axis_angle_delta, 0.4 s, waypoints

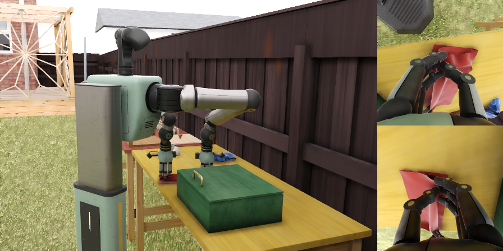R 440 -198 43, 14 11 -98, -74 -65 -18, 0, tips 0 -10 145, 23 -2 145, 0 6 149, -23 -1 145. L 324 -20 44, 12 12 -99, 74 65 17, 0, tips 0 8 145, 23 4 145, 0 -8 148, -23 3 145. Base. Camera -1117 -1084 634, 83 53 -18, 54 -84 1

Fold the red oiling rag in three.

right position: -0.1 0.0 -1.5; thumb: 0.0 0.8 -0.4; index: 0.0 0.0 0.0; middle: 0.0 -1.1 -0.5; ring: 0.0 0.0 0.0
left position: 0.0 0.0 -1.5; thumb: 0.0 -0.8 -0.3; index: 0.0 0.0 0.0; middle: 0.0 0.8 -0.3; ring: 0.0 0.0 0.0
base: 0.0 0.0 0.0
